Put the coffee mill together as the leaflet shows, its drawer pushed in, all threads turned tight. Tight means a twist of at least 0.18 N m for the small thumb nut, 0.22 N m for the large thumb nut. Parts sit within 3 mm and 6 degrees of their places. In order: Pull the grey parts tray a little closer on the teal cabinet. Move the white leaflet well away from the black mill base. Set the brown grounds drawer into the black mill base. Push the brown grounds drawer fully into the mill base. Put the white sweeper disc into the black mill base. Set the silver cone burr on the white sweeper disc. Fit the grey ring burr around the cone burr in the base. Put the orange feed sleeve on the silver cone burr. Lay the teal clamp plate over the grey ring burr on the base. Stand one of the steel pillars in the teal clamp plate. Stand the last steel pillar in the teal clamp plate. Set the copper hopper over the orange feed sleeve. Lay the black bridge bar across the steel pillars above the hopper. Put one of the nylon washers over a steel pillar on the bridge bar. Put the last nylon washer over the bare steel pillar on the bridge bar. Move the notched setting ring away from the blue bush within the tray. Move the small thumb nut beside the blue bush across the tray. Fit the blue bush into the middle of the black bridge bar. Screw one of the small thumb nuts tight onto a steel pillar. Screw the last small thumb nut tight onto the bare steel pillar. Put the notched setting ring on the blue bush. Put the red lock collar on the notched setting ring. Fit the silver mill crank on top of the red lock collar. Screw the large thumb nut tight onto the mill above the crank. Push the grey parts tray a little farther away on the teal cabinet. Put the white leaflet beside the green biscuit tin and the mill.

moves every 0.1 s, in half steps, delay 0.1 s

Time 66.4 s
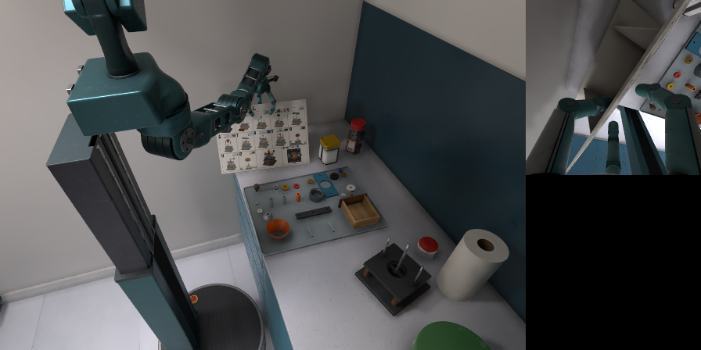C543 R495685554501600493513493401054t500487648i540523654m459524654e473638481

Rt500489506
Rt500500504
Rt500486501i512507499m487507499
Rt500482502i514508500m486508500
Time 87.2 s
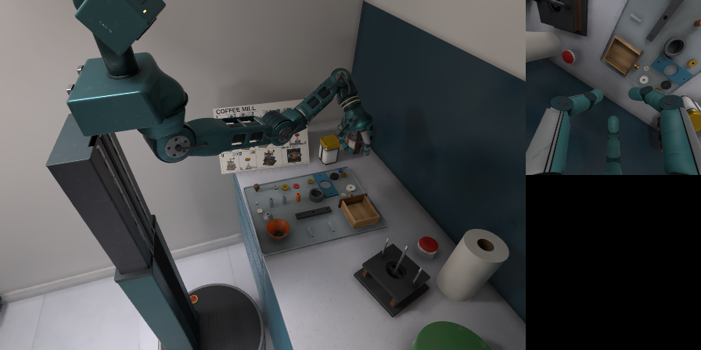C543 R584670462530594486476521595045t500476654i530517652m470517653e510638451

hold
hold
R500502500
R500506500
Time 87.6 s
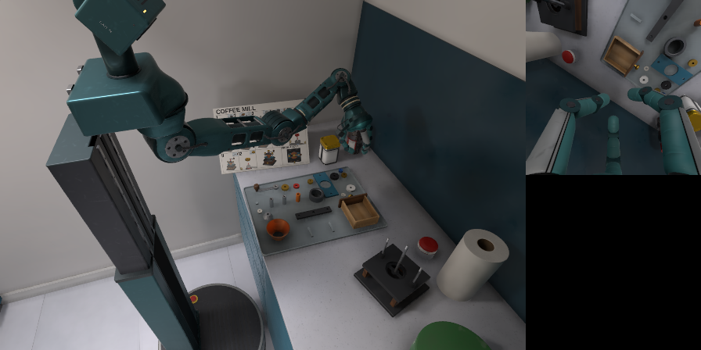C543 R584670462530594486476521595038t500484652i529517652m471517652e510638451

R500514500e500514500
R500524500e502526500
R500534500e502536500
R502542500e500540500
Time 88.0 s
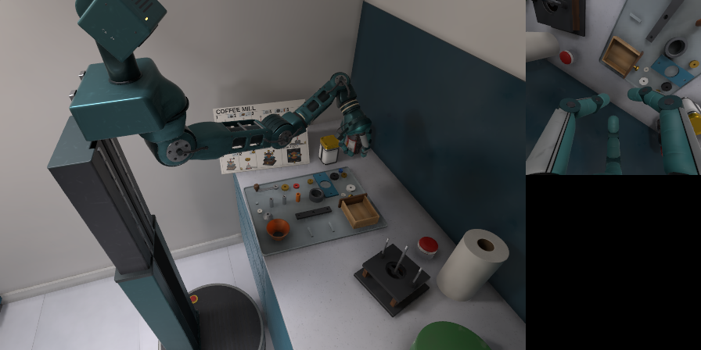C543 R584674462530594486476521595038t500484652i529517652m471517652e510642451

R500552500e500546498
R500550500e500544498
R500542500e500540500
R500538500e500538500
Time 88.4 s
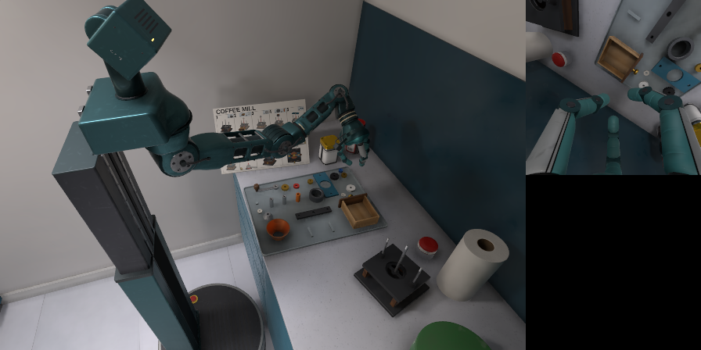C543 R584685462530594486477521595038t500484652i529517652m471517652e510651450

R500536500e500538500
R500540500e500540500
R500538500e500540500
R500540500e500540500
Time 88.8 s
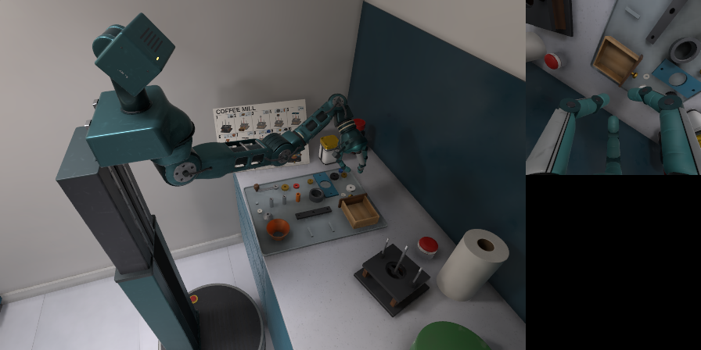C543 R584693462530594486476521595038t500484652i529517652m471517652e510660450

R500538500e500538500
R500538500e500538500
R500536500e502538500
R500542500e500542500
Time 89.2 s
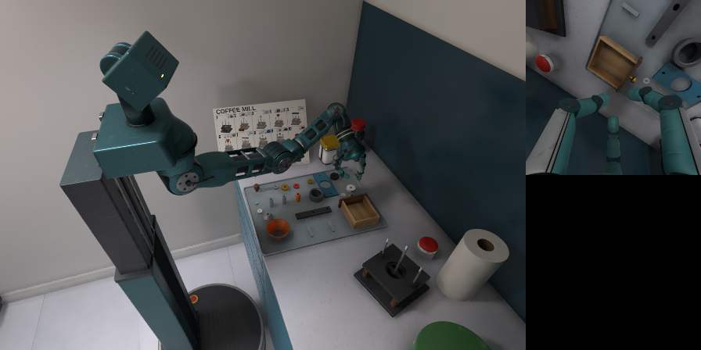C543 R584702462530594486476521595038t500484652i529517652m471517652e510668450

R500540500e500542500
R500542500e500542500
R500540500e500540500
R498540500e500540498
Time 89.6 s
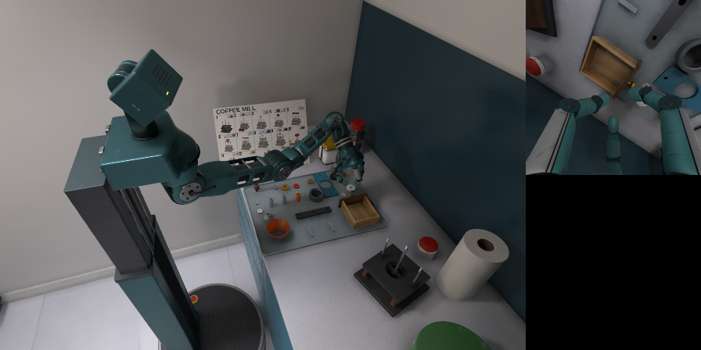C543 R584711462530594486476521595038t500484652i529517652m471517652e510677451

R500536500e500538500
R500540500e502540500
R500540500e502542500
R500536500e502540500
